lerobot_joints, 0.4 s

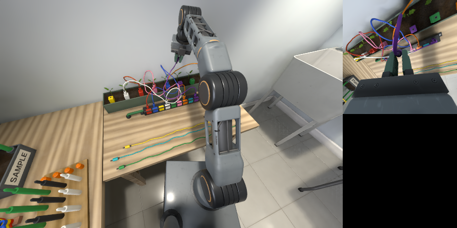R joints -12 32 50 7 81 10, 621 142 295, 25 18 -95, 5 -98 -17, 13. Torso joints 343. Base. Head 1 53. Camera 14 168 603, 60 1 -80, 2 -100 0
{"j1.pos": -11.9, "j2.pos": 32.1, "j3.pos": 50.3, "j4.pos": 7.3, "j5.pos": 81.2, "j6.pos": 10.2, "grip.pos": 14, "t1.pos": 343.1, "forward.pos": 0.0, "left.pos": 0.0, "turn_left.pos": 0.0, "pan.pos": 1.0, "tilt.pos": 52.9}

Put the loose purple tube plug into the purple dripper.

{"j1.pos": -9.5, "j2.pos": 27.0, "j3.pos": 71.1, "j4.pos": 4.7, "j5.pos": 55.5, "j6.pos": -3.9, "grip.pos": 0, "t1.pos": 343.1, "forward.pos": 0.0, "left.pos": 0.0, "turn_left.pos": 0.0, "pan.pos": 0.9, "tilt.pos": 52.9}
